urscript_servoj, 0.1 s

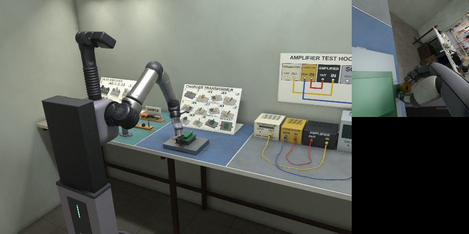R joints 132 4 3 100 -30 -66 160, 413 -233 84, 0 1 -100, -76 -65 0, 24, tips 12 20 105, 20 56 105, 4 57 105, -9 36 47. Torso joints 752. Base. Camera -867 -1021 766, 79 50 -35, 51 -86 -6
servoj([2.3089, 0.0694, 0.0503, 1.7410, -0.5246, -1.1565, 2.8006])
rq_move(180)
set_thumb([0.012, 0.020, 0.105])
set_index([0.020, 0.056, 0.105])
set_middle([0.004, 0.057, 0.105])
set_ring([-0.009, 0.036, 0.047])
set_torso([0.752])
set_base([0.000, 0.000, 0.0000])

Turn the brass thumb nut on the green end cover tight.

servoj([2.4202, -0.0312, 0.0538, 1.9917, -0.8704, -0.8630, 2.5874])
rq_move(169)
set_thumb([0.012, 0.018, 0.105])
set_index([0.020, 0.058, 0.105])
set_middle([0.004, 0.058, 0.105])
set_base([0.000, 0.000, 0.0002])
